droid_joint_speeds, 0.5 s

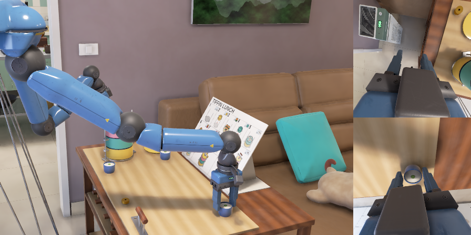R joints 22 52 37 0 -88 -116, 658 -450 847, 0 0 -100, 100 7 0, 54. L joints 22 7 126 0 -108 -23, 484 381 949, 41 16 -90, 2 -99 -17, 51. Torso joints 648. Base. Camera 3 -1484 1539, 39 87 -31, 91 -40 3

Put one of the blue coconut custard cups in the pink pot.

[0.00, 0.00, -0.02, 0.00, 0.02, 0.00, 0.59, 0.00, -0.01, -0.01, 0.00, 0.02, 0.00, 0.46, 0.023, 0.000, 0.000, 0.000]
